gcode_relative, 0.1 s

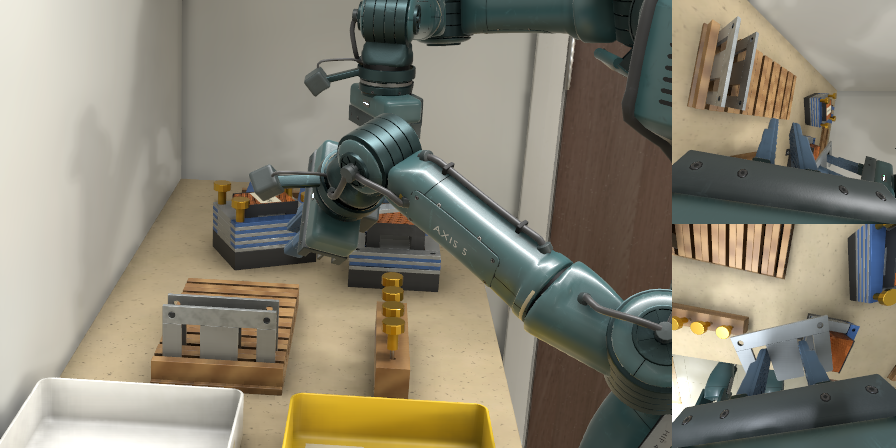R 391 -182 156, -1 0 -100, 24 -97 0, 40. L 512 -2 156, 26 -73 -64, -16 -68 71, 17. Base. Camera 646 1118 553, -15 -94 -32, -99 14 5

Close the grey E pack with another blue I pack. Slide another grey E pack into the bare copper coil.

T1 G91 G1 X-6.1 Y-18.0 Z-4.5 A0.0 B0.2 C-9.7 S27.4
T2 G91 G1 X12.4 Y0.3 Z-6.9 A7.5 B-2.1 C1.0 S16.9
